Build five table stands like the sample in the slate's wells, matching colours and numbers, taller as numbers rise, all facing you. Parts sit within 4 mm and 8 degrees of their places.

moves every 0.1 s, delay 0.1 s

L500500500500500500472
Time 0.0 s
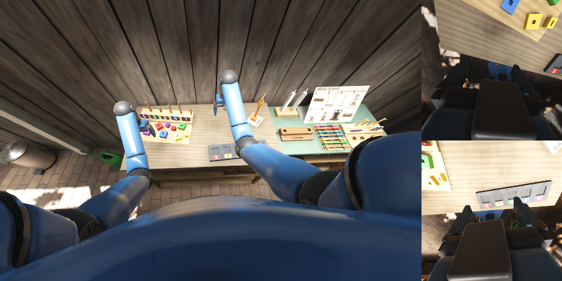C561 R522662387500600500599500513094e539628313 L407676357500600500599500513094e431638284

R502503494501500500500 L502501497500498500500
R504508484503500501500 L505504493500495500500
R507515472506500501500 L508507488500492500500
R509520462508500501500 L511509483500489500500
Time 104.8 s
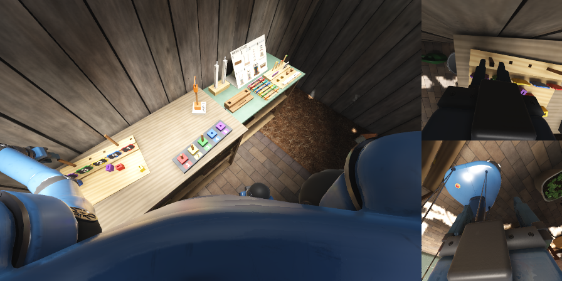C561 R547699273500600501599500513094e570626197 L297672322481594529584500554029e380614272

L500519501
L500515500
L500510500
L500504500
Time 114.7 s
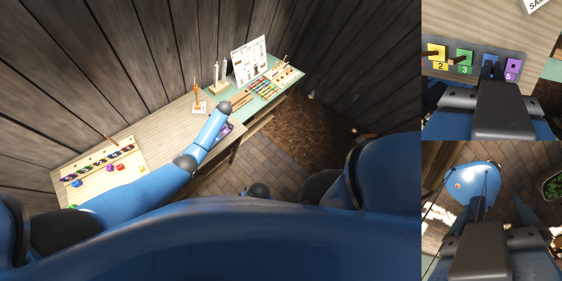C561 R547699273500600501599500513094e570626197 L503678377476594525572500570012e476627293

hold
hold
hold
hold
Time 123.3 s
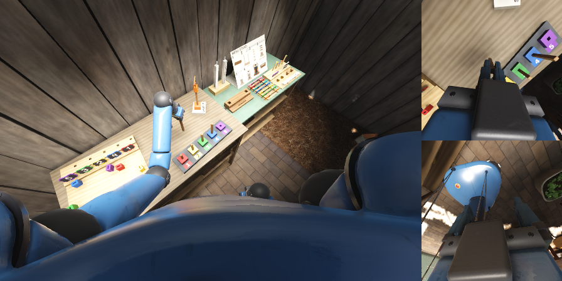C561 R547699273500600501599500513094e570626197 L461662379510594532595500468012e448638286

L551497511500512499500
L551497510500512499500
L552497510500512500500
L552498510500512500500
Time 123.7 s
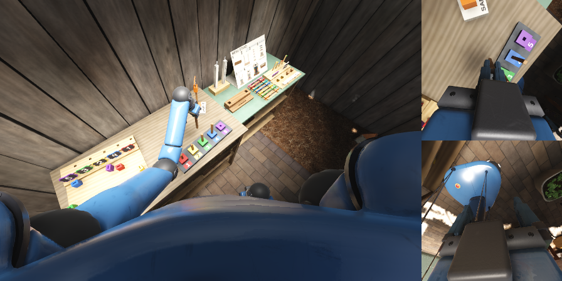C561 R547699273500600501599500513094e570626197 L484662384516594529587500451012e456633292

L551498510500512499500
L551499510500512499500
L549500510501511500500
L542502508501510500500
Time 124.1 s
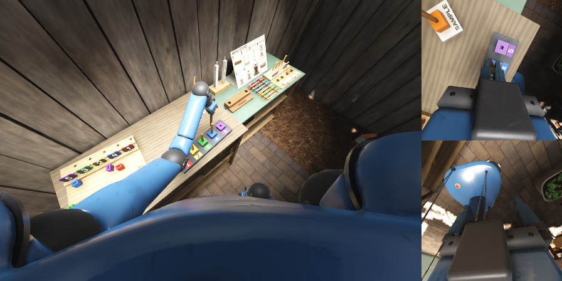C561 R547699273500600501599500513094e570626197 L506661388521594525577500436012e466626300

L534504507500508500500
L522507505500505499500
L511507502500503499500
L503505500
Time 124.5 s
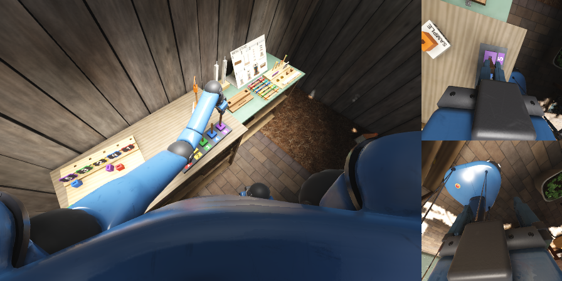C561 R547699273500600501599500513094e569626197 L519664390524594523570500429012e473619304

hold
L500500500
hold
hold
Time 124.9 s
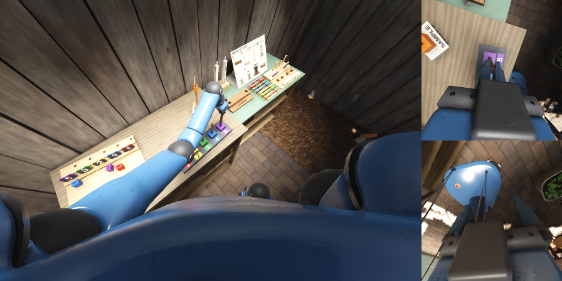C561 R547699273500600501599500513094e570626197 L520665391524594523569500428012e473618305

hold
hold
L500501500501500500500
L500502500
L500504500501500500500
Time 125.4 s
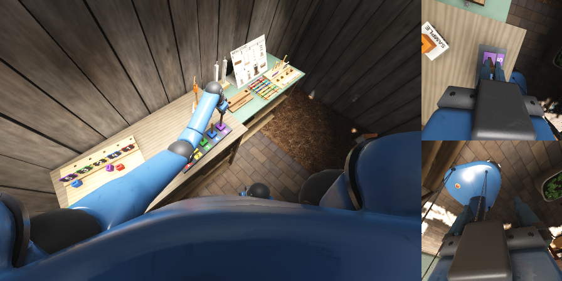C561 R547699273500600501599500513094e570626197 L520665391524594523569500428012e473618304

L500505500
L500506500
L500505500
L500505500
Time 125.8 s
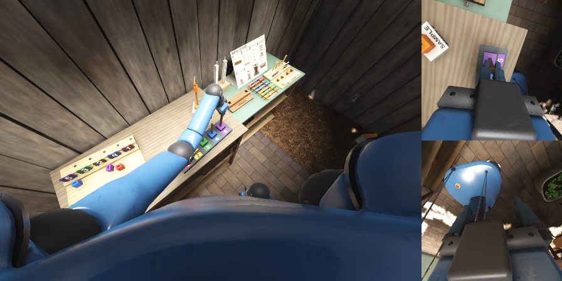C561 R547699273500600501599500513094e570626197 L520667391524594524569501428012e473619304

L500505500
L500505500
L500505500
L500505500
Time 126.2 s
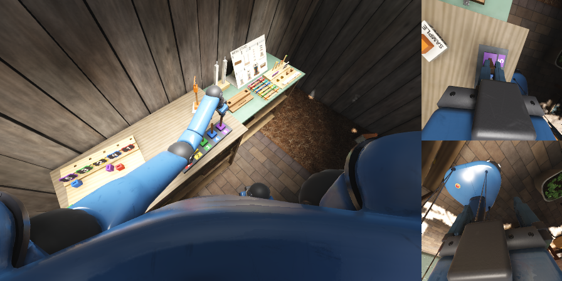C561 R547699273500600501599500513094e570626197 L520670391524594524569501428012e473619304

L500505500
L500505500
L500505500
L500504500
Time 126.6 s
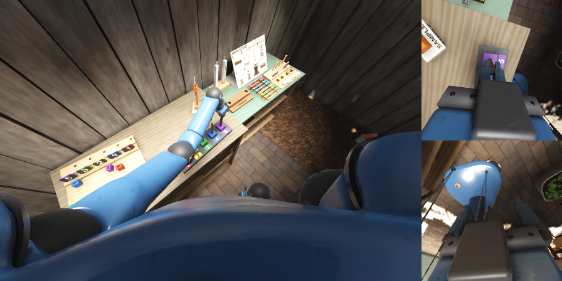C561 R547699273500600501599500513094e570626197 L520672391524594524569501428012e473619304

hold
hold
L500501500500500500511
hold
hold
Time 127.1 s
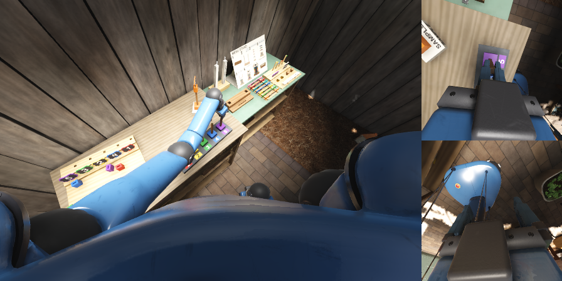C561 R547699273500600501599500513094e570626197 L520673391524594524569501428012e473619304

hold
hold
hold
hold
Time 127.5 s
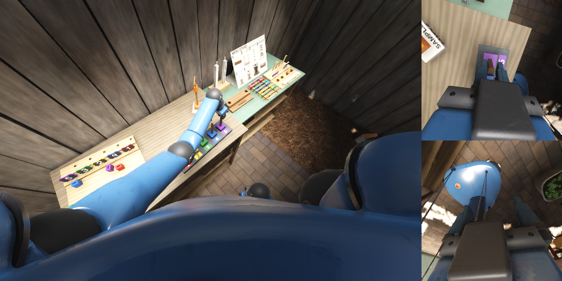C561 R547699273500600501599500513094e570626197 L520673391524594524569501428023e473619304

hold
L500488500
L500477499500500500520
L497476498
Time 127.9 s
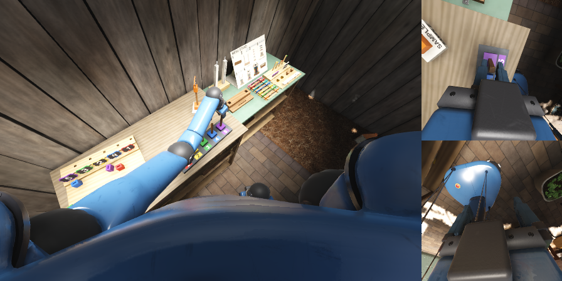C561 R547699273500600501599500513094e570626197 L520670391524594524569501428023e473619304

L493481496
L482488491
L470496485500501500500
L460502479500502500500
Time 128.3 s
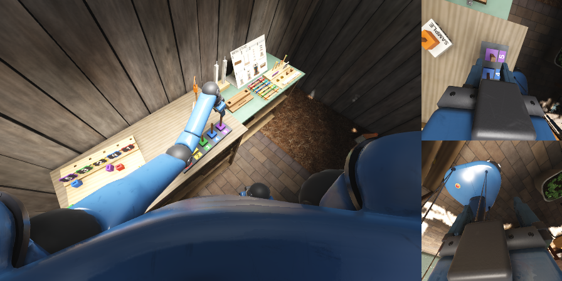C561 R547699273500600501599500513094e569626197 L514663388524594524569501428043e471622302

L455504476500502500500
L453507476500502500500
L453509476500502500500
L453509476500502500500
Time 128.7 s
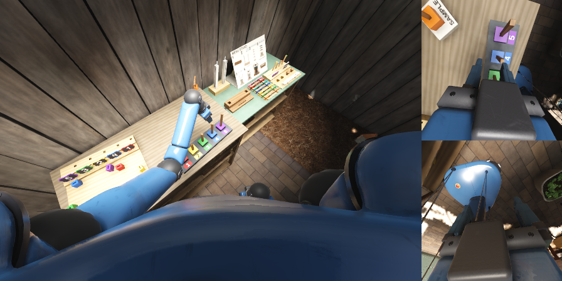C561 R547699273500600501599500513094e570626197 L495665378525594524567501426043e461633292

L453510477499502500500
L453511478499502500500
L453511478500502500500
L453511478500502500500
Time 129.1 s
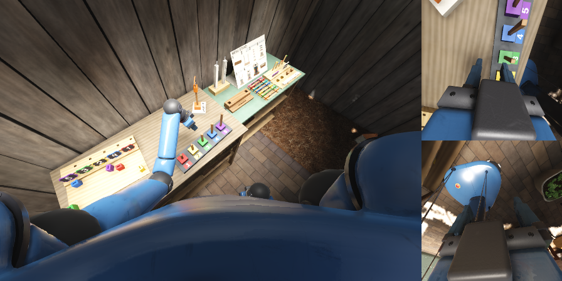C561 R547699273500600501599500513094e570626197 L474669368527594523565500424043e451640281

L452511479500502500500
L452511480500502501500
L452512480500502501500
L452512481
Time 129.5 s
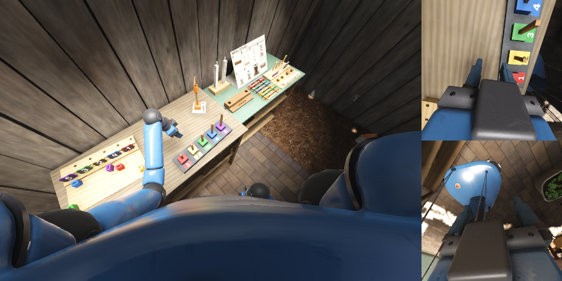C561 R547699273500600501599500513094e570626197 L453674359527594523562501422043e444645272

L452512481499502500500
L453512480
L452513480500502501500
L452511480
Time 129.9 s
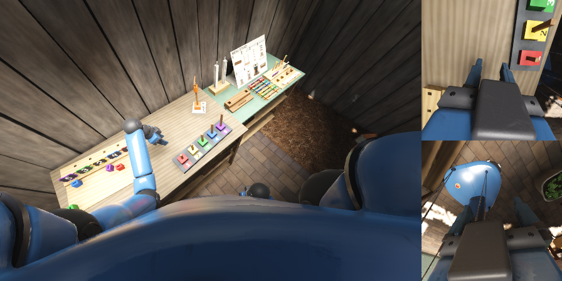C561 R547699273500600501599500513094e570626197 L431680350528594521560500420043e439646265

L453510479500502500500
L453510479
L452510479499502501500
L452509478499502501500
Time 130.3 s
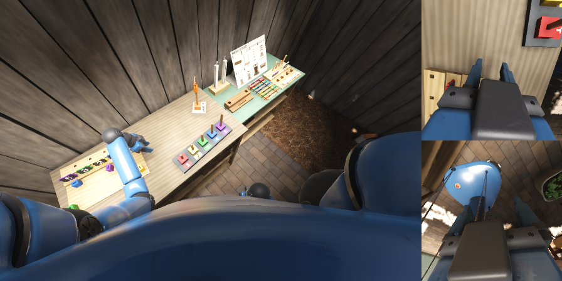C561 R547699273500600501599500513094e570626197 L410684342529593521558500418043e434646262

L452507477500502501500
L453506477500502501500
L453506476
L453507476500502501500
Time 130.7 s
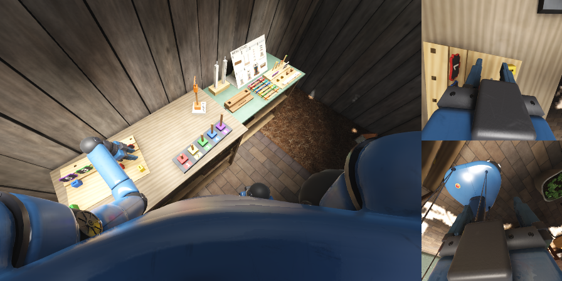C561 R547699273500600501599500513094e570626197 L389688332529594520555500417043e427645262

L455508477
L461509480499501501500
L469510484499501501500
L480510489
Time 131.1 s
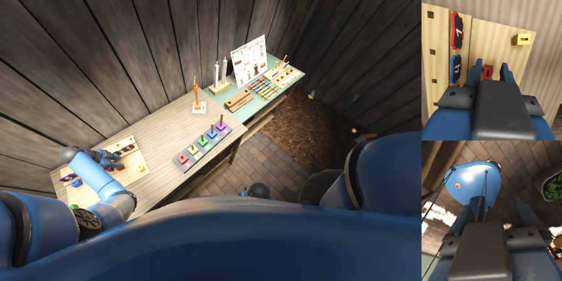C561 R547699273500600501599500513094e570626197 L370691322529594519553501415043e418643263

L489509494500501500500
L496505498
hold
hold
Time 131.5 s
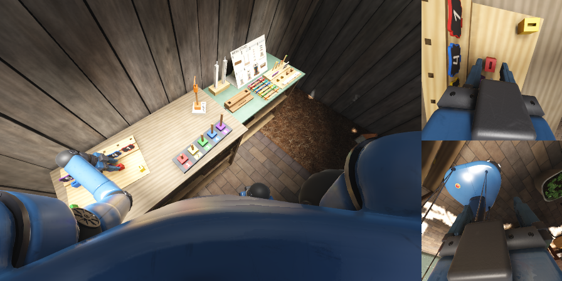C561 R547699273500600501599500513094e570626197 L366695320529594519552501415043e414641263

hold
hold
L500508501
L500515501499499501500
L499516501
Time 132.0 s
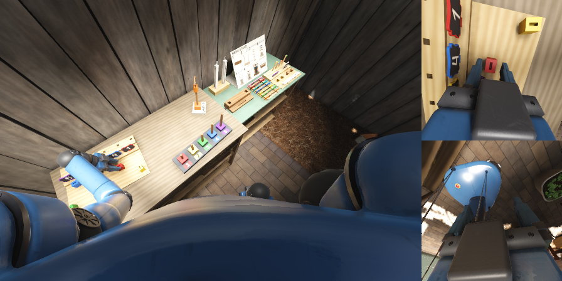C561 R547699273500600501599500513094e570626197 L366697320529594518552500415043e414641264

L500513500
L500510500
L500507500
hold
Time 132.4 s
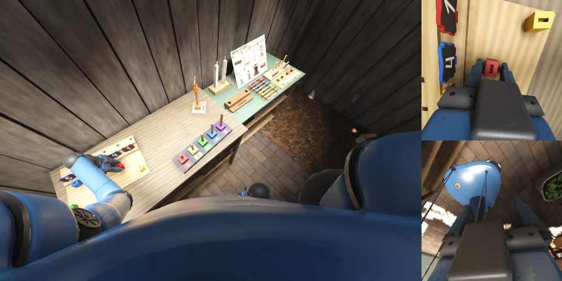C561 R547699273500600501599500513094e570626197 L366702320528594518553500415043e414641264

hold
L500500500500500500473
hold
hold
hold
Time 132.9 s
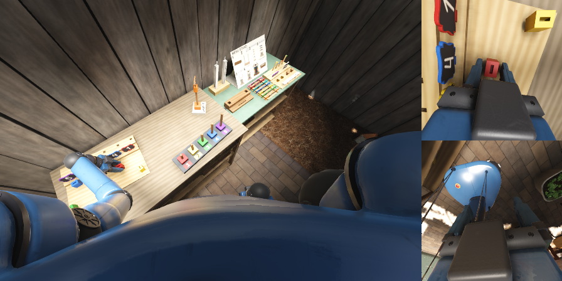C561 R547699273500600501599500513094e570626197 L366703320528594518553500415043e414641264

hold
hold
hold
hold
L502492500
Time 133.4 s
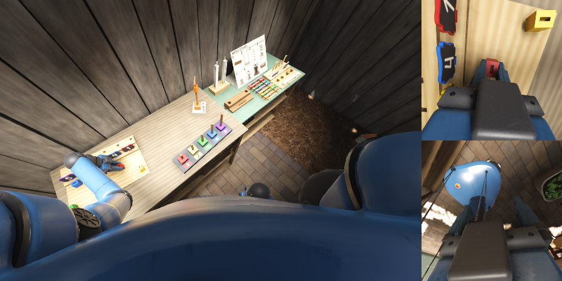C561 R547699273500600501599500513094e570626197 L366703320528594518553500415026e414641264

L505484501
L515482502500499500500
L527482502500498500500
L539482503500497500500
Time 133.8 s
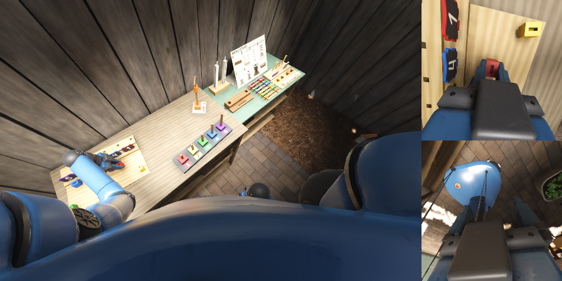C561 R547699273500600501599500513094e570626197 L370697321528594518554500416026e417642263

L547482505500497499500
L549484505500497499500
L550486505500497499500
L551488506500497499500
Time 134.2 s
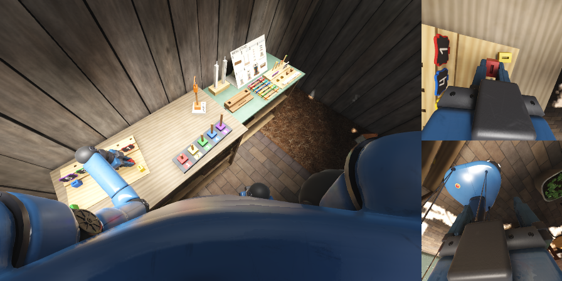C561 R547699273500600501599500513094e570626197 L390689323526594519558501419026e429647257

L551490506500497499500
L551491506501497499500
L550491506501497499500
L551491507500497500500
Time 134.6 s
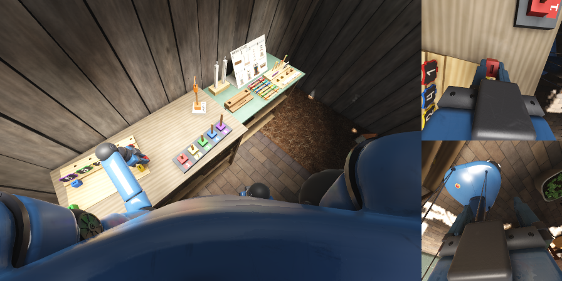C561 R547699273500600501599500513094e570626197 L413685325526594521562501421026e440649249

L551491508500497500500
L550490508500497499500
L549488508500497499500
L548486510500497499500
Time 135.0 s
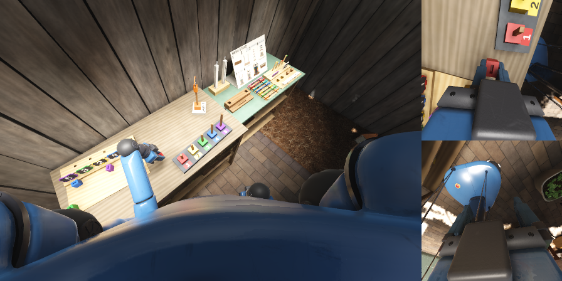C561 R547699273500600501599500513094e570626197 L435680328524594522566501424026e445650243

L547487510500497499500
L541491509500497499500
L534495508501498499500
L522501506501499500500
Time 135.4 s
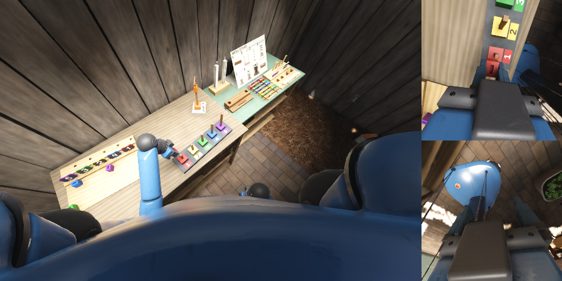C561 R547699273500600501599500513094e570626197 L454675331524594523569500428026e445650243

L511506503500499500500
L504505501
hold
L500500500
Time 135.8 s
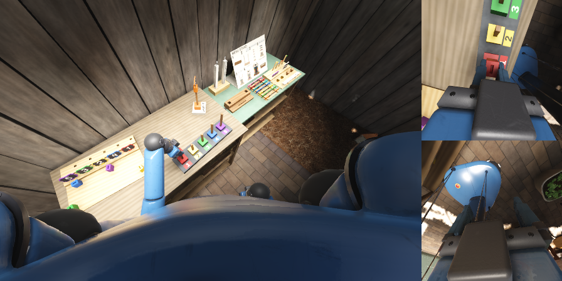C561 R547699273500600501599500513094e570626197 L459677332524594524570500428026e445650244

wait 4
L500501500
L500503499
L500504498
L500505499
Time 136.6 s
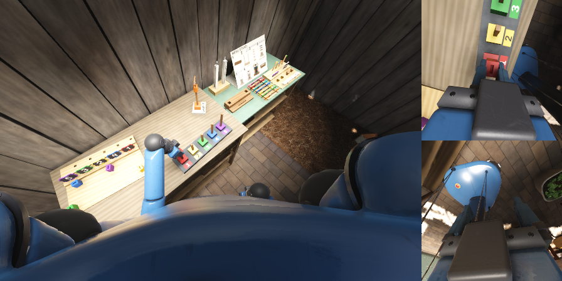C561 R547699273500600501599500513094e570626197 L459678332524594524570500428026e445650243

L499505500
L499505500
L500505500
L500506500
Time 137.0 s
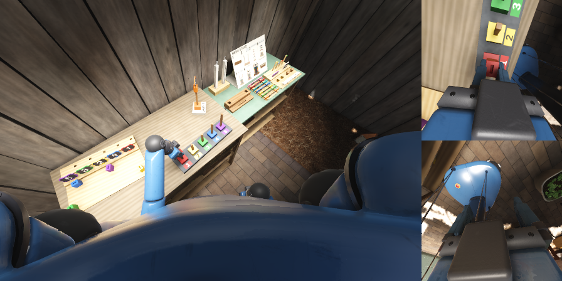C561 R547699273500600501599500513094e570626197 L459680332524594524570500428026e445650242

L500506499
L500505500
L500505500
L500505500
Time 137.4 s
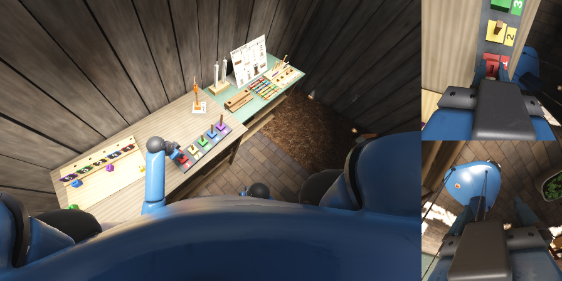C561 R547699273500600501599500513094e570626197 L459683332524594524570500428026e445650241

L500505500
L500505500
L500505500
L500503500
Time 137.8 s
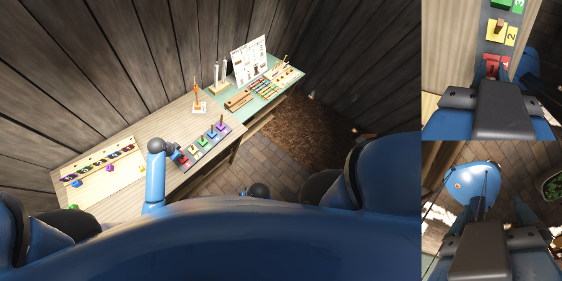C561 R547699273500600501599500513094e570626197 L459685332524594524570500428026e445650241

hold
hold
L500501500500500500511
hold
hold
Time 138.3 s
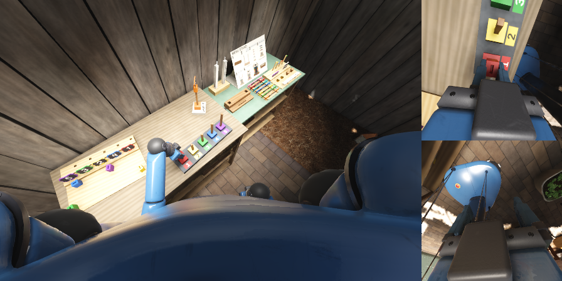C561 R547699273500600501599500513094e570626197 L459686332524594524570501428026e445650241

L500500500
hold
hold
hold
L500489500
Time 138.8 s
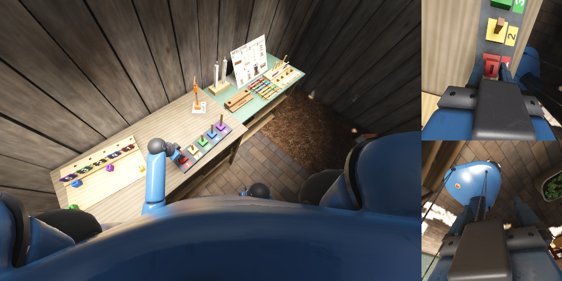C561 R547699273500600501599500513094e570626197 L459686332524594524570500428037e445650240

L499479500500500499514
L496478499
L490483497
L478492492501500499500
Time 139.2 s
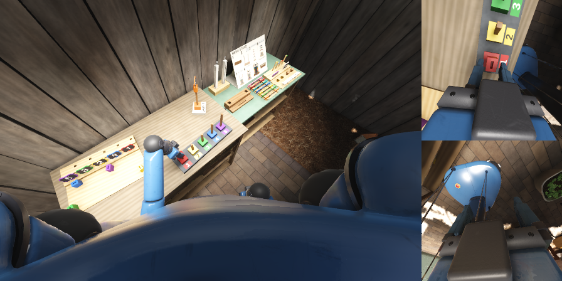C561 R547699273500600501599500513094e570626197 L458678331524594524570500428037e445650242

L466500488502500498500
L458506487503500498500
L453510488503500498500
L450511490502500498500
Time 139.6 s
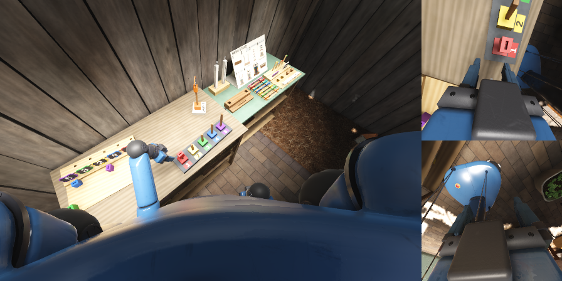C561 R547699273500600501599500513094e570626197 L442679327527592527570500428051e446650238

L450511493502500498500
L450511494502501498500
L450511493502501498500
L451513492502500498500
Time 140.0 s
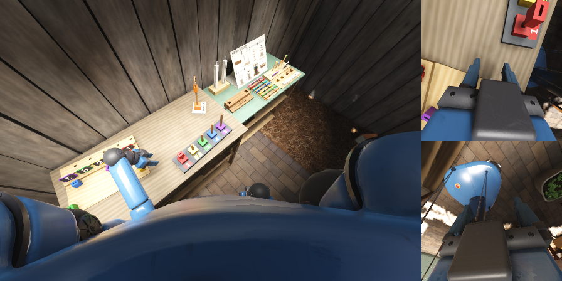C561 R547699273500600501599500513094e570626197 L420683323532590530569500427051e446650241

L453514490502500499500
L460515490501500499500
L470516492501500499500
L482515495
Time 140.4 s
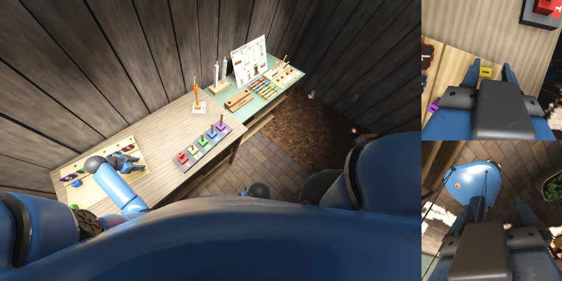C561 R547699273500600501599500513094e570626197 L401690320535588532569500427051e440649247

L492512498
L498507499
hold
L500500500
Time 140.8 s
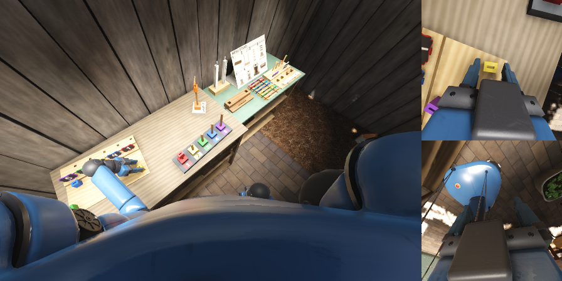C561 R547699273500600501599500513094e570626197 L398694318535588533569500427051e438649248

hold
hold
L500507500
L500515500500499501500
L500516499
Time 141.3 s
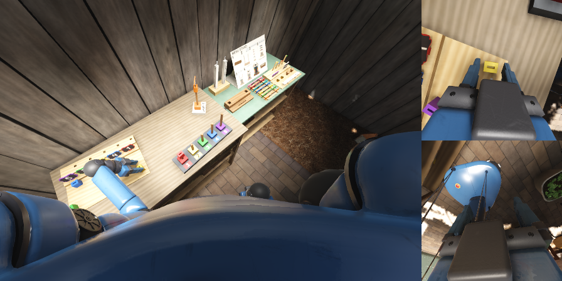C561 R547699273500600501599500513094e570626197 L398696319534588533569500428051e438649248

L500513499
L500510500
L500507500
L500503500
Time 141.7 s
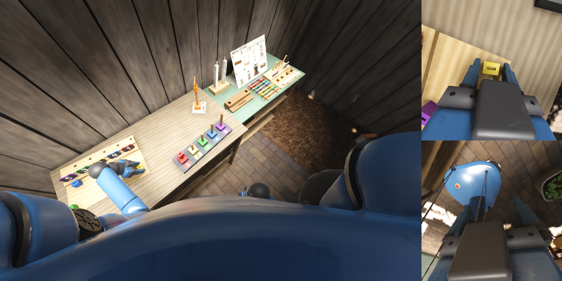C561 R547699273500600501599500513094e570626197 L398702318533588533569501428051e439649247

hold
L500500500500500500473
hold
hold
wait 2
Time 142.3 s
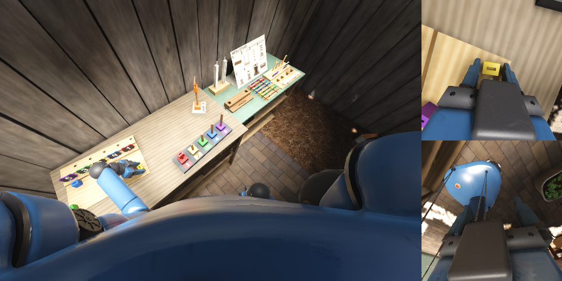C561 R547699273500600501599500513094e570626197 L398703318533588533569500428046e439649247

hold
hold
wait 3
L501492501
L502485502500498500500
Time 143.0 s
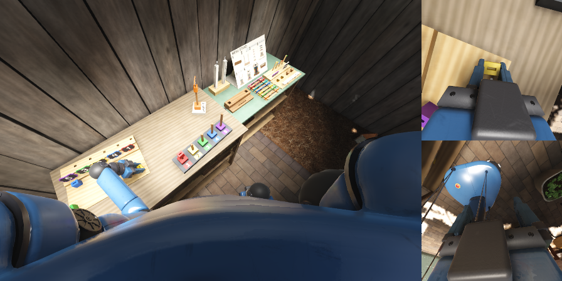C561 R547699273500600501599500513094e570626197 L398703318533588533569501428034e439649247

L508486505500495500500
L515489509500491500500
L520492513500486500500
L524493515500484499500
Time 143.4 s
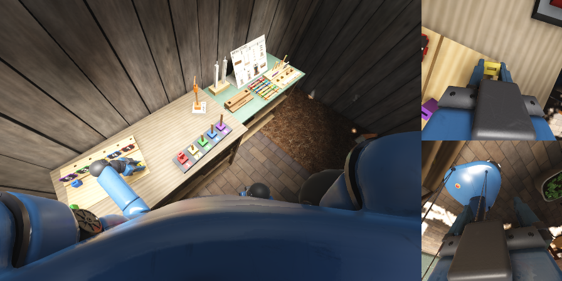C561 R547699273500600501599500513094e570626197 L401697321530589535575501434034e442649245

L527493516501483499500
L527493516501482500500
L527493516500482500500
L527491516500482499500
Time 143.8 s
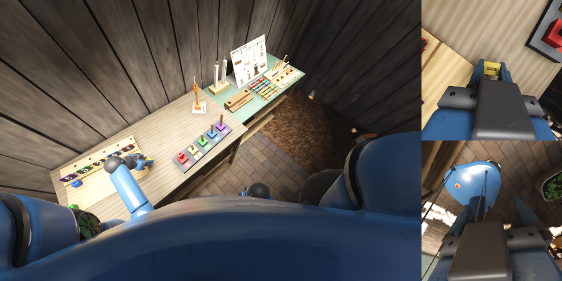C561 R547699273500600501599500513094e570626197 L412694328520588542589501455034e448650239

L528489516501482499500
L528488516501482500500
L528487515500482500500
L529486515500482499500
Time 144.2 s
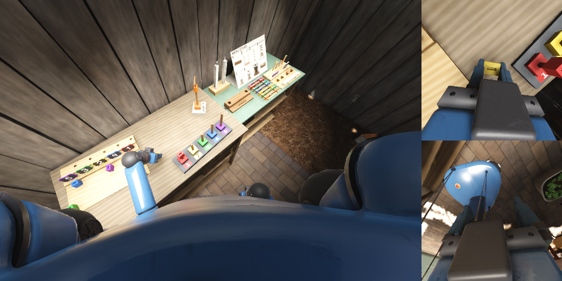C561 R547699273500600501599500513094e570626197 L425690334508588546598501481034e449649234

L529486515500482499500
L529485514500482499500
L530485513500482499500
L531485512500482500500
